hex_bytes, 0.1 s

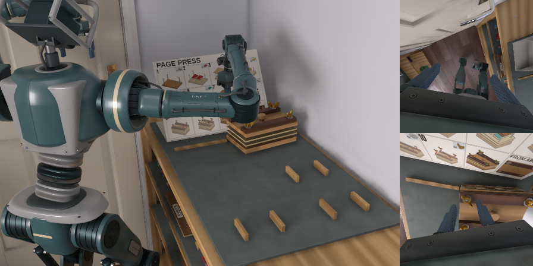R 96 553 1404, -1 100 0, 75 0 66, 42. L -473 398 1566, 0 100 0, 96 0 -28, 110. Base. Camera 708, -2 43 90, 100 4 0

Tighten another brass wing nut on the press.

8018008218008008009EC800800800800800800000800800800
